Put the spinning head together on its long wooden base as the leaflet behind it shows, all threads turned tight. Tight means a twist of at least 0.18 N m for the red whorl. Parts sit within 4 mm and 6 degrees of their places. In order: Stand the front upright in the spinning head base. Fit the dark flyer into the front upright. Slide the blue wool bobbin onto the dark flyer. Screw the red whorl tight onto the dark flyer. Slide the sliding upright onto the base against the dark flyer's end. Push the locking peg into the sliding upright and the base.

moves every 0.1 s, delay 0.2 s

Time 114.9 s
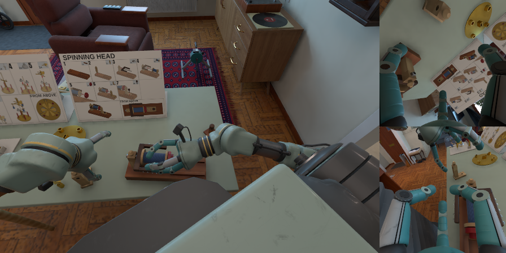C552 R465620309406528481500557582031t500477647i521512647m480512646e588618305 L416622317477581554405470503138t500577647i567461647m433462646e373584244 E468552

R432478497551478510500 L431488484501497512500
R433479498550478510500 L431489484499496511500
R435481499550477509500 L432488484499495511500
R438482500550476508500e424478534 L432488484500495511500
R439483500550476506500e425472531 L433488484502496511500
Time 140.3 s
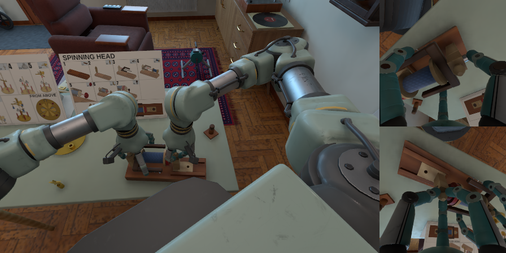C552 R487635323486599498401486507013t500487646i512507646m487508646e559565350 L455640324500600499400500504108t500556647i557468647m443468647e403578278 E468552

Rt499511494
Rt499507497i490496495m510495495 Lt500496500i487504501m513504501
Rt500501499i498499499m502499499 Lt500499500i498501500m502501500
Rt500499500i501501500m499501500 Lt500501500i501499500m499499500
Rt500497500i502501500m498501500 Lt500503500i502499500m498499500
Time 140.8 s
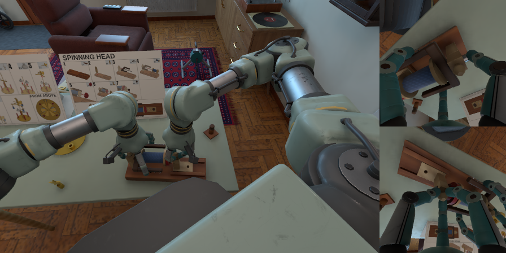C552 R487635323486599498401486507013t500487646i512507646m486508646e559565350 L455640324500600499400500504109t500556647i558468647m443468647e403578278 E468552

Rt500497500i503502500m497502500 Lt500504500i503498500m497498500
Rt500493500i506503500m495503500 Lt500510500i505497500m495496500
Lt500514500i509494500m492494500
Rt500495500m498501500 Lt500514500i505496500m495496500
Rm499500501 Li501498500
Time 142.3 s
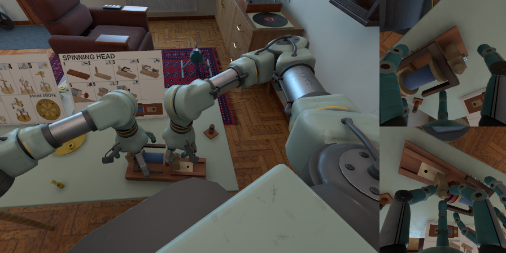C552 R487632323486599498401486507030t500477646i520511647m480511647e559562351 L455638324500600499400500504136t500576647i565463647m434462647e402575279 E468552

R518474526500506497500 L483470497512503503500t500488500i490505500m510505500
R527482538500508496500i503502500 L472475497518505505500m510505500
R535493549500510495500 L460481498523507507500t500492499i491505499m510505499
R539502554500512495500 L450484501524509509500t500495500i491505500m510506500
R543511555500512495500 L442485504522511511500t500496500i490506500m510506500
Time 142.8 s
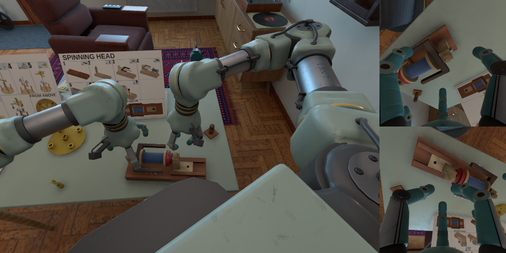C552 R494622334489599499402489515037t500473646i523513647m477513647e571554348 L448626325495599515400494507115t500565647i557467647m443467647e392569273 E468552

R544517554501512495500 L438484507519512513500t500495500i490506500m511506500
R545524552501511495500 L436483509517512515500t500493500i492505500m504503500
R542529547501510495500 L437484509516512517500t500492500i496502500m504503500
R537536539500508495500 L441484508517513519500t500491500i497502500m503502500
R527538528500507496500 L448485505518513520500t500502500
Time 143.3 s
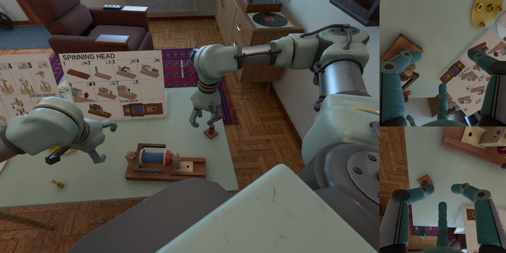C552 R514629358496600499405496532038t500473646i523513647m476513647e584557342 L421619329484587547406472520089t500557647i544475647m456474647e376573254 E468552

R516535515 L459488502518511519500t500499500i491505499m508504499
R507527506 L471491499515508515500t500496500i499500500m501500500
R502515500 L484494499510505509500t500493499i495503499m506503499
R500505499 Lt500496500i504498501m497498501
R500499499501500500500 Li503498500
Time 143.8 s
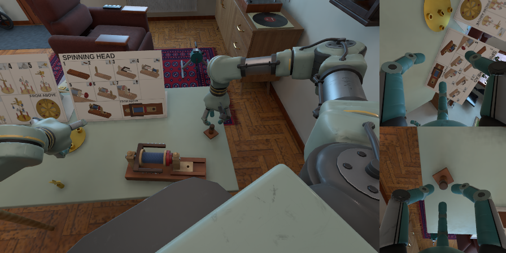C552 R524645368500600499408501539038t500473646i523513647m476513647e585563342 L402613332473566570421443524077t500551647i538478646m461477646e369578239 E468552

hold
Lm498499500
hold
R499499498 L500499498
R498502498
R497507498
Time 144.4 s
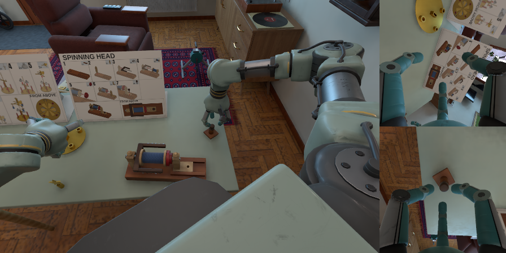C552 R524646368500600500408500539038t500473646i523513647m476513647e585563342 L401613332473564572423441523080t500548647i542476647m458476647e369578238 E468552

R498512498
R498516498t500502500i497499500m503499500
R499516498t500505500i495497500m505497500
R499513499
R500508499t500505500i495497499m505497499
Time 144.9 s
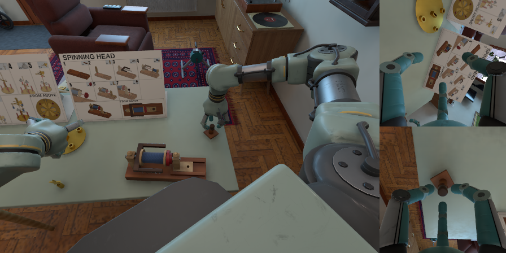C552 R523651368500600500408501539034t500475646i521513647m478513647e583566342 L401613332473564572422441523080t500548647i542476646m458476647e369578238 E468552

Rt500505500i495497499m505497499
Rt500505500i495497500m505497500
Rt500505500m504498500
Rt500505500i496498500m504498500
Rt500502499i497499498m503499498
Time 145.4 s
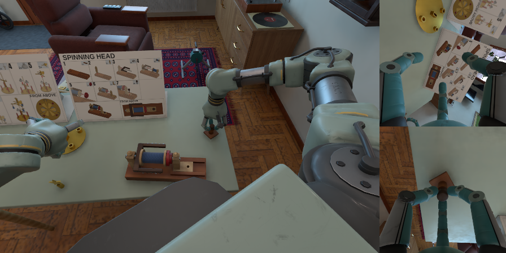C552 R523654368500600500408500539019t500482647i515509647m484509647e582567342 L401613332473564572422441523080t500548647i542476646m458476647e369578238 E468552

Rt500506497i491495495m509495495
Rt500511494i486491491m515491491
Rt500512494i484490491m516490491
Ri485491491
R500497498
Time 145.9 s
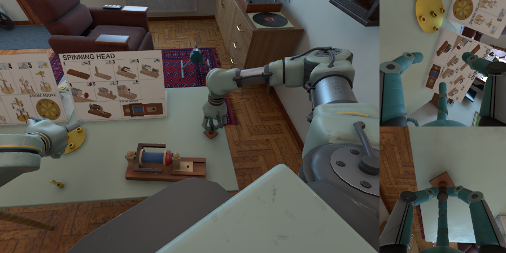C552 R523654368500600500408500539016t500484646i514508646m486508646e583567342 L401613332473564572422441523080t500548647i542476646m458476647e369578238 E468552

R500494498
R500490499
R499488499
R499486499
R500484499
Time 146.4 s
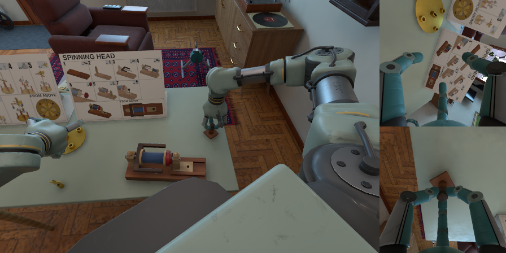C552 R523652368500600500408500539016t500484646i514508646m486508646e583566342 L401613332473564572422441523080t500548647i542476646m458476647e369578238 E468552

R500482499
R500481499
R500481498
R500480498
R500485498
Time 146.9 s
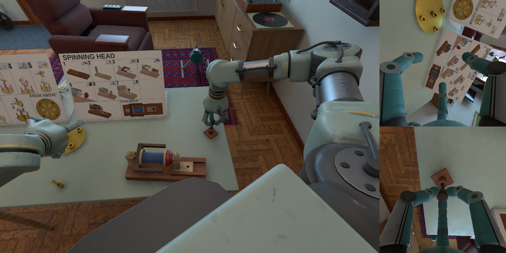C552 R523644368500600500408500539016t500484646i514508646m486508646e584563342 L401613332473564572422441523080t500548647i542476646m458476647e369578238 E468552

R500491499
hold
hold
hold
R495495486501493500500
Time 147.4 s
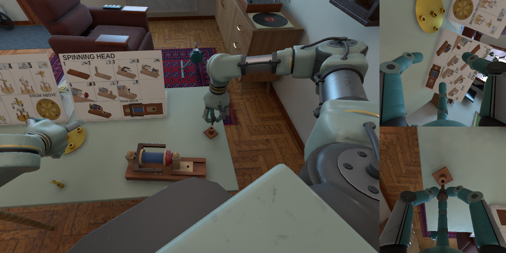C552 R523641368500600500408500539016t500484646i514508646m486508646e585561342 L401613332473564572422441523080t500548647i542476646m458476647e369578238 E468552

R490491471503487499500
R484488456503481499500
R479488447503480498500
R474490443501482498500
R471492442500487499500
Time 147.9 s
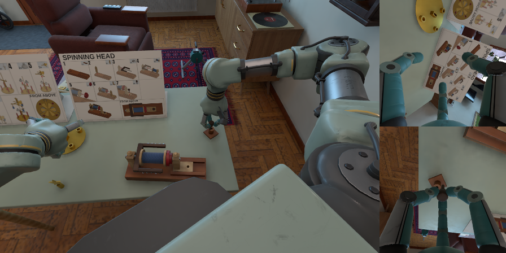C552 R518638356501600503402501521016t500484646i513508646m486508646e584561342 L401613332473564572422441523080t500548647i542476646m458476647e369578238 E468552

R470494443499492499500 L500499499
R470497444498495499500
R471500449498496499500
R474505457498497500500
R479510469498498500500
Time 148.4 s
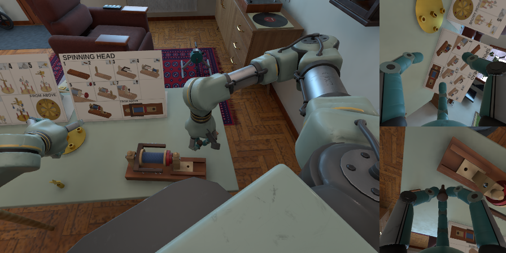C552 R505636331503600503400502506016t500484646i513508646m486508646e569562349 L401613332473564572422441523080t500548647i542476646m458476647e369578239 E468552

R484516480
R489517490
R492516496
R496510498
hold
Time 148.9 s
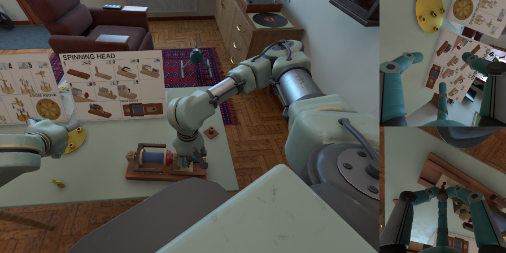C552 R498643323503600501400503505016t500484646i513508646m486508646e558568351 L401613332473564572422441523080t500548647i542476646m458476647e369578239 E468552

R500500499
Rt500512494i486492492m514491492
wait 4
R501499500
hold
hold
hold
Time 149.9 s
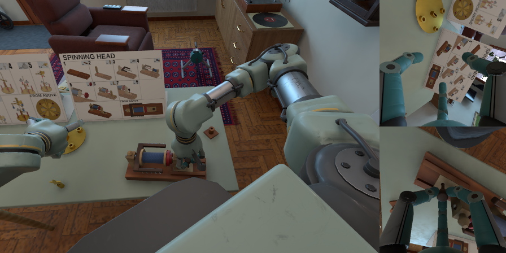C552 R497644323503600501400503505016t500484646i513508646m486508646e558569350 L401613332473564572422441523080t500548647i542476646m458476647e369578239 E468552

R501499498501500500500
R501500498504499501500
R501501497508499502500
R501502497
R500503498504500502500
R500504499
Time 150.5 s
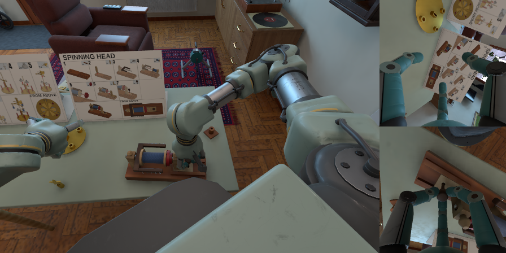C552 R497645323501600507400501504016t500484646i513508646m486508646e557570350 L401613332473564572422441523080t500548647i542476646m458476647e369578239 E468552

R500504499
R501504499
R501505499
R500499499
hold
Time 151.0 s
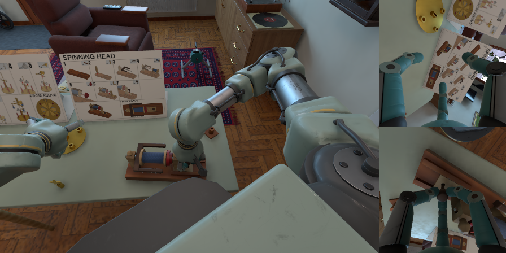C552 R497646323500600509400499504016t500484646i513508646m486508646e557571350 L401613332473564572422441523080t500548647i542476646m458476647e369578239 E468552

hold
hold
R501498499
hold
hold
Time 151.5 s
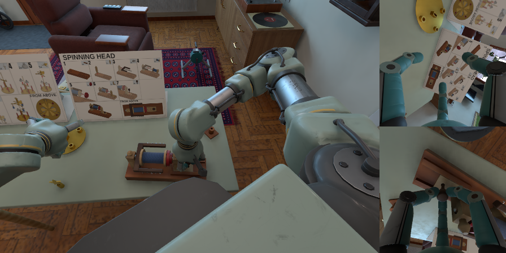C552 R497646322500600508400500504016t500484646i513508646m486508646e557571350 L401613332473564572422441523080t500548647i542476646m458476647e369578239 E468552

R501498499
R500497499
R500495499
R500494499
R500494499
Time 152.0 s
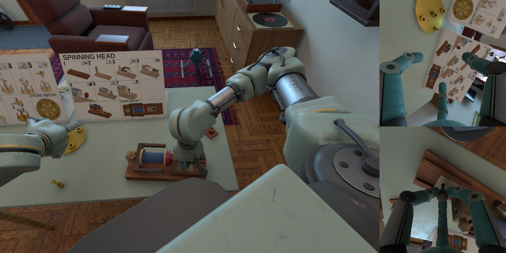C552 R497646323500600508400500504016t500484646i513508646m486508646e557571350 L401613332473564572422441523080t500548647i542476646m458476647e369578239 E468552

R501495499
hold
hold
hold
R500499499501500500500
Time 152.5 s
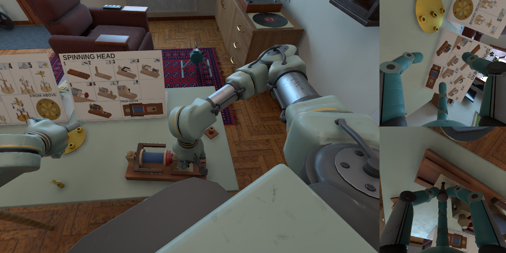C552 R497644323500600508400499504016t500484646i513508646m486508646e557570350 L401613332473564572422441523080t500548647i542476646m458476647e369578239 E468552

R500500498504500502500
R500501497506500503500
R501502498
R501503498
R501504499
R500505499
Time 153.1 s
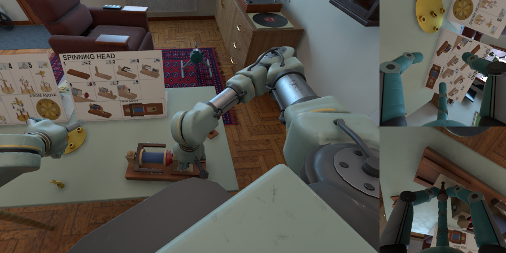C552 R497645322497599514400497504016t500484646i513508646m486508646e557571350 L401613332473564572422441523080t500548647i542476646m458476647e369578239 E468552

R500505499
R500504499
R501499499
hold
hold
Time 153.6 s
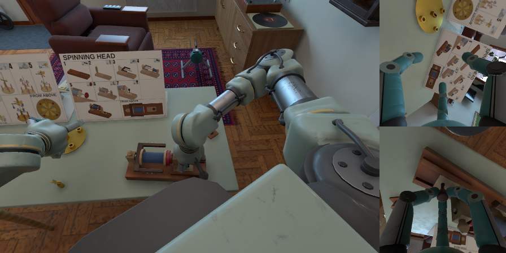C552 R497646323497599514400497504016t500484646i513508646m486508646e557572350 L401613333473564572422441523080t500548647i542476646m458476647e369578239 E468552

hold
R500499499
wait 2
R501498499
R501496499
R501495499
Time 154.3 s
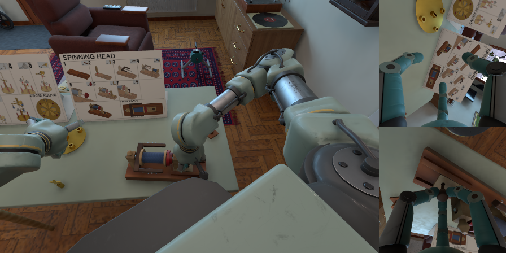C552 R497646322497599514400497504016t500484646i513508646m486508646e557572350 L401613332473564572422441523080t500548647i542476646m458476647e369578239 E468552

R500494499
R500494499
R500495499
hold
hold
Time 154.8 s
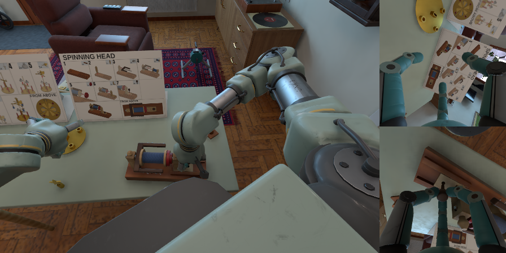C552 R497644322497599514400497504016t500484646i513508646m486508646e557570350 L401613332473564572422441523080t500548647i542476646m458476647e369578239 E468552

hold
hold
R500499499498500500500
R500500500496500499500
R500500500493500498500
R500500501492500497500
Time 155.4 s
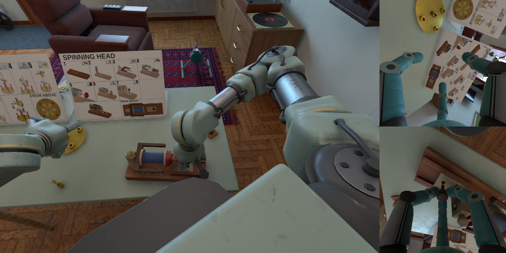C552 R497644322497599513400497504016t500484646i513508646m486508646e558570350 L401613332473564572422441523080t500548647i542476646m458476647e369578239 E468552

R500500501493501498500
R500500500494501499500
R500501499
R500502499
R500502499
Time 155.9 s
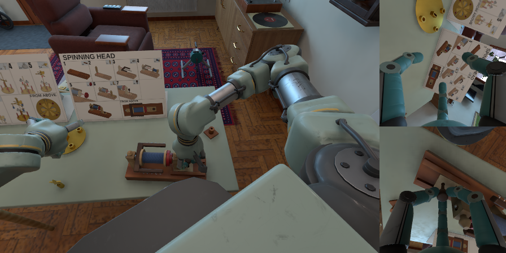C552 R497645323500600502400500505016t500484646i513508646m486508646e559570350 L401613332473564572422441523080t500548647i542476646m458476647e369578239 E468552

R500502499
R500503499
R500503499
R501503499
R501503499
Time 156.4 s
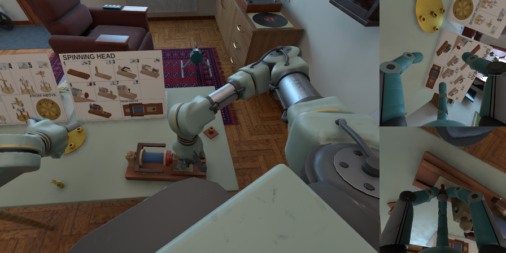C552 R497646323500600501400500505016t500484646i513508646m486508646e559571350 L401613332473564572422441523080t500548647i542476646m458476647e369578239 E468552

R501503499
R500504499
R500504499
R500505499
R500504499t500513494i487491493
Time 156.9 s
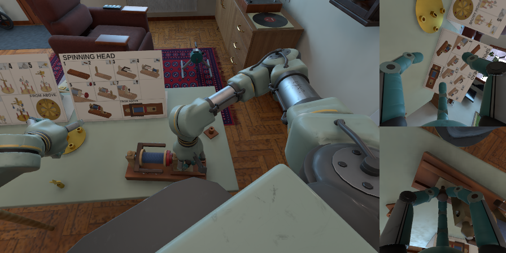C552 R497649323500600501400500505016t500484646i513508646m486508646e559572349 L401613332473564572422441523080t500548647i542476646m458476647e369578239 E468552

R500504499
R500504499
R501504499
R501503499
R501503499
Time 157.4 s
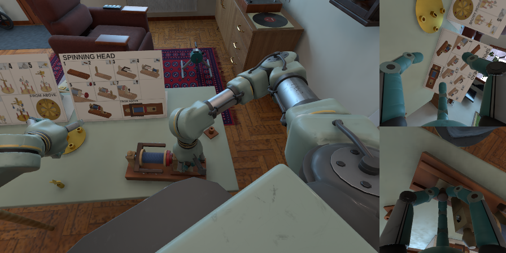C552 R497651323500600501400500505016t500484646i514508646m486508646e559574349 L401613332473564572422441523080t500548647i542476646m458476647e369578239 E468552

R500503499
R500502499
hold
hold
R501499499500500499500t500508496i491495495m510494495
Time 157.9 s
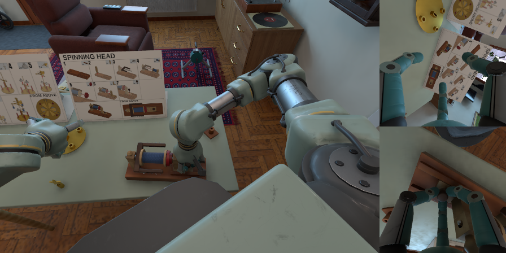C552 R497653323500600501400500505016t500484646i514508646m486508646e559575349 L401613332473564572422441523080t500548647i542476646m458476647e369578239 E468552

Rt500502499i498499499m502498499
Rt500499500i501500500m499500500
Rt500498500i502501500m498501500
Rt500497500i503501500m497502500
Rt500495500i505503500m495503500
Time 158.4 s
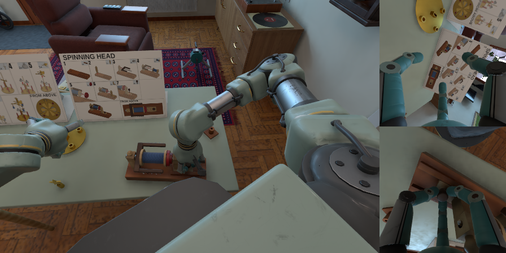C552 R497653323501600501400501505019t500482646i515509646m484509646e559575349 L401613332473564572422441523080t500548647i542476646m458476647e369578239 E468552

Rt500493500i507504500m494504500
Rm495503500
hold
hold
R500498499
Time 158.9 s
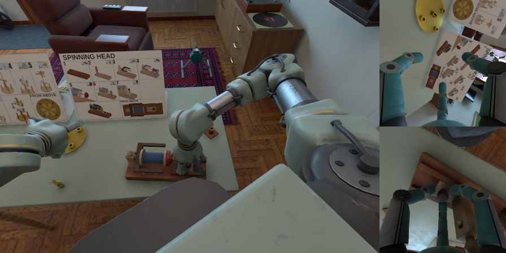C552 R497653323501600501400501505035t500475646i522513646m478513646e559575349 L401613332473564572422441523080t500548647i542476646m458476647e369578239 E468552

R500497499
R500495499
R501491499
R503485500501499500500
R507477504502498500500
R511472512503497499500t500493500i505503500m494503500
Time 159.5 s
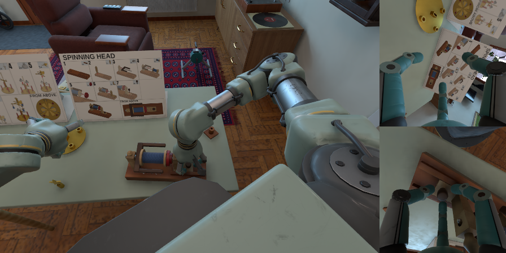C552 R498651323501600501400501505036t500475646i523513646m478513646e559573349 L401613332473564572422441523080t500548647i542476646m458476647e369578239 E468552

R517472525506494497500t500485500i513508500m487507500
R522474538510489496500t500479500i518511500m481511500
R527478550515483495500m485509500
R529482557518478495500i509505500
R530487561522474494500
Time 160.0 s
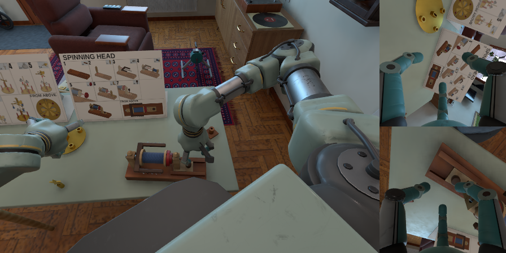C552 R504640333504599511400504495067t500458646i535521646m464520647e568563349 L401613332473564572422441523080t500548647i542476646m458476647e369578239 E468552

R530490563524471494500
R531492563526469492500
R531493562526469490500
R530494560527469488500
R528495557527471486500
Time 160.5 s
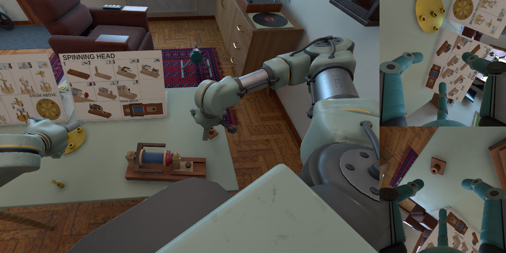C552 R518635362501589545412522458079t500453646i541524646m458524646e586562341 L401613332473564572422441523080t500548647i542476646m458476647e369578239 E468552

R524496548525475486500
R519496536520481488500
R511497519512488493500
R504498507
hold
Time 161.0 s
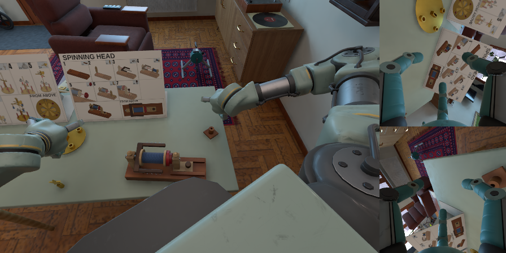C552 R529633385494569572439555443079t500453646i541524646m458524646e596563334 L401613332473564572422441523080t500548647i542476646m458476647e369578239 E468552

hold
hold
hold
hold
R499498498
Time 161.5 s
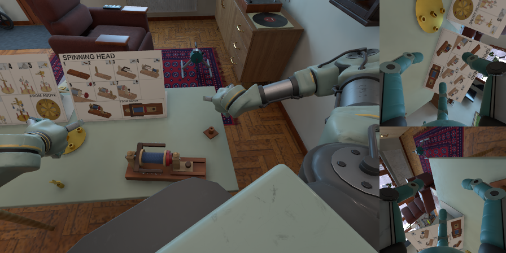C552 R529633386493567574441557442079t500453646i541524646m458524646e597563334 L401613332473564572422441523080t500548647i542476646m458476647e369578239 E468552

hold
hold
hold
hold
hold
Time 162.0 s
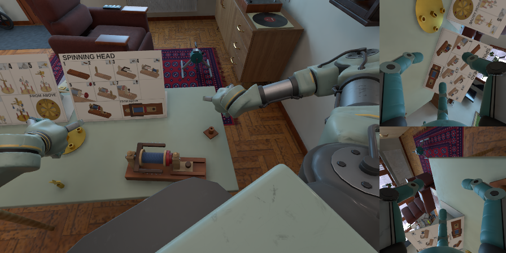C552 R529633386493567574441557442079t500453646i541524646m458524646e596563334 L401613332473564572422441523080t500548647i542476646m458476647e369578239 E468552

done
